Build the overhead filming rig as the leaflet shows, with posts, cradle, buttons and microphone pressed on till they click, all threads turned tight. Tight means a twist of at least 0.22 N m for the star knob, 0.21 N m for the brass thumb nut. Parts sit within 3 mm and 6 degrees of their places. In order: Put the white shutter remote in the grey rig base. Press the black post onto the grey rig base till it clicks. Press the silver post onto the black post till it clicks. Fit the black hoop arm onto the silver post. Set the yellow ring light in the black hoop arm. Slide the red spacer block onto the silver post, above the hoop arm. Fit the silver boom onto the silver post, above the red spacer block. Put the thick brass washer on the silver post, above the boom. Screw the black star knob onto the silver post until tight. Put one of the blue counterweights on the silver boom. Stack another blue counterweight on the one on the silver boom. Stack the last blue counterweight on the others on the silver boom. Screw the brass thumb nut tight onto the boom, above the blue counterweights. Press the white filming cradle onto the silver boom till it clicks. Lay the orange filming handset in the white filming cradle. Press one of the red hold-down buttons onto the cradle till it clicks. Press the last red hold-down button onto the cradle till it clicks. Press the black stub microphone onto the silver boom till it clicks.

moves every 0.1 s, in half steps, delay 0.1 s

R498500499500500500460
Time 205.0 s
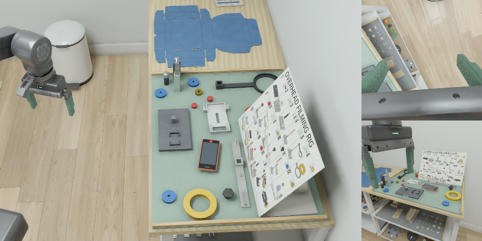C548 R404738473500600500403500526110e349637411

R497502505500500500460
R496508514500500500460
R495516530500498500460
R493526548503496499465
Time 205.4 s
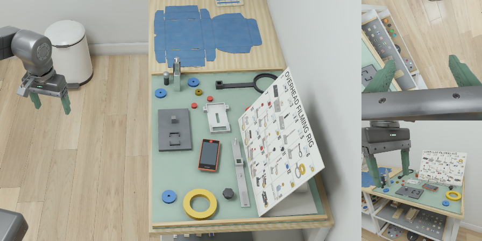C548 R403739475500600500403500526074e349637413

R489536564503494499500
R487542575503492499500
R485546581506492499500
R485544581506492499500
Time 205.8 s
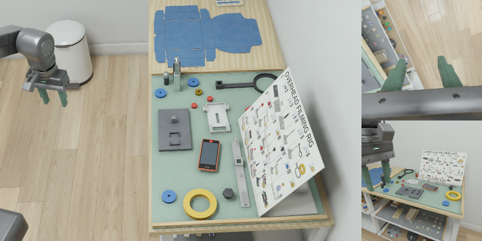C548 R401748490500600502402500521050e353640424

R486544579506490499500
R488544581507490500500
R487542575506492499500
R488536566504494498500
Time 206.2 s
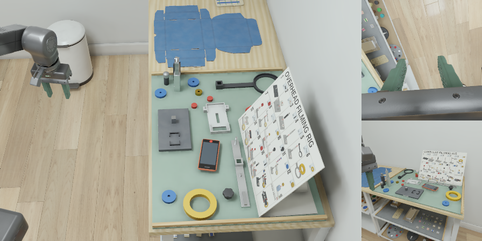C548 R398758508500600506401500514050e357645439

R490526548503496499500
R494516532
R496508514
R498502503
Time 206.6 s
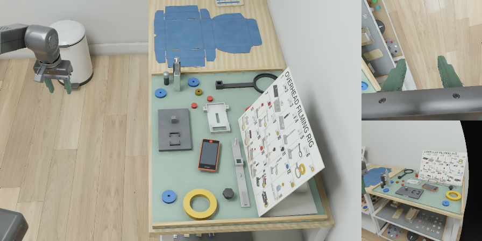C548 R396763518501600507401500512050e358650449

hold
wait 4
R501498496
hold
hold
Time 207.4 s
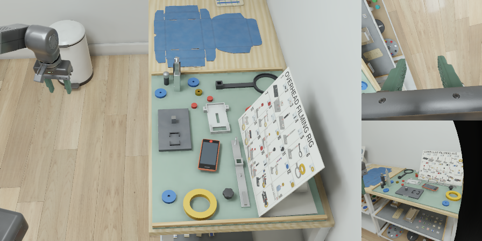C548 R396763518501600507401500512050e358650450

R498498499
B502501498
B506504492
B511507484
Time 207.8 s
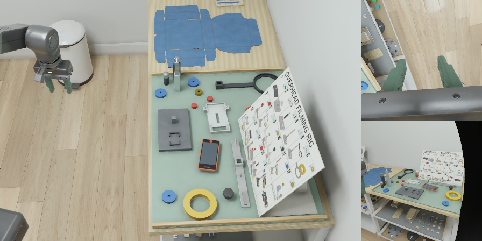C548 R397763518501600507401500512050e358650450

B517511477
R498500499 B524515470
B529518462
B534520455
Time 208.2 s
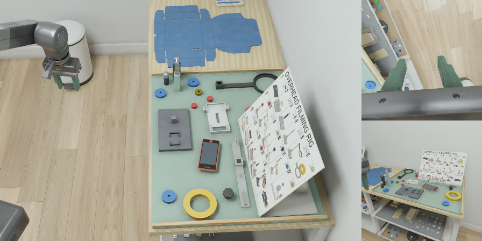C548 R404763523501600507402500520050e360650457

B539523449
B544525443
B548527438
B551529433
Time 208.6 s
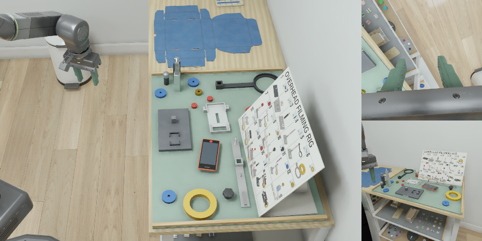C548 R421763530503600507407500536050e366650471

B554531429
B557533426
B560534423
B561534421
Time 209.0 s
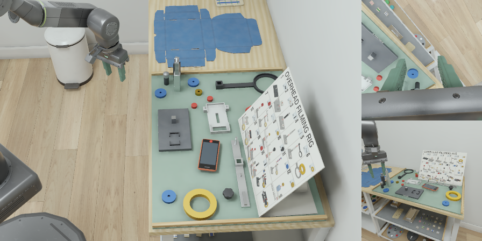C548 R445763536504600506417500556050e378650490

B562534420
B562534420
B562534420
B561534421
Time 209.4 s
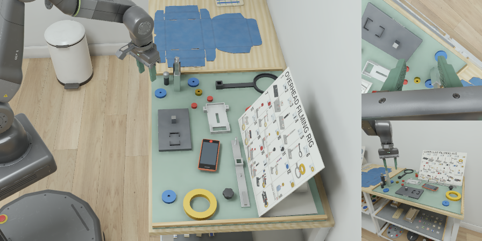C548 R473763536505600505433500574050e396650508

B559533423
B557532426
B555531429
B552529433
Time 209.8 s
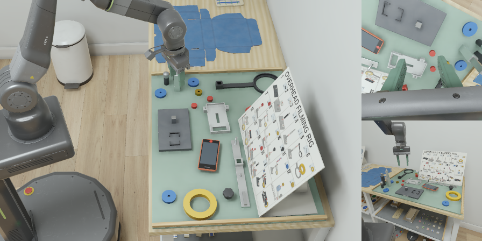C548 R498763529506600503452500588050e418650520

B548527438
B543526443
B539523449
B534520455
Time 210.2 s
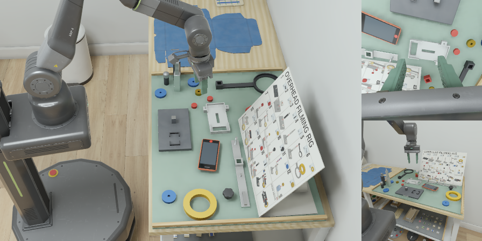C548 R517763520507600502470500595050e437650526

B529517462
B523515468
B518512476
B512508484
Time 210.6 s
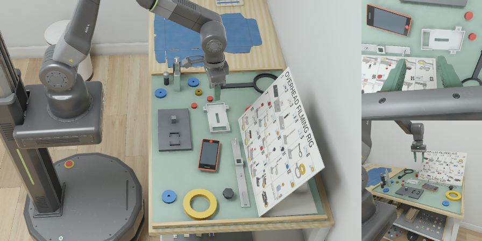C548 R527763513507600501480500598050e449650528

B506504492
hold
hold
hold
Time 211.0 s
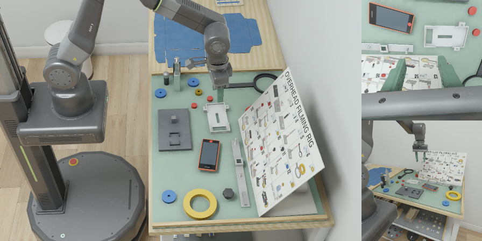C548 R529763511507600501483500598050e452650528

hold
R505504510
R514510523
R526518544
